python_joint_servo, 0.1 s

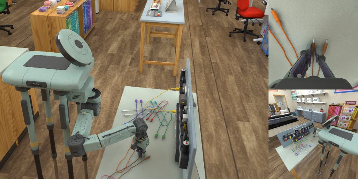R joints 92 88 -79 122 98 -93 -27, 589 -183 20, 8 12 -99, 84 -54 0, 11. Torso joints 582. Base. Camera 672 -1475 1259, -10 85 -52, 99 13 3
arm.servo_j([1.606, 1.538, -1.377, 2.130, 1.714, -1.625, -0.469])
arm.gripper.move(0.011)
torso.move(0.582)
base.move(0.000, 0.000, 0.000)

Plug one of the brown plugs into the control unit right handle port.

arm.servo_j([1.601, 1.555, -1.341, 2.120, 1.743, -1.645, -0.467])
arm.gripper.move(0.000)
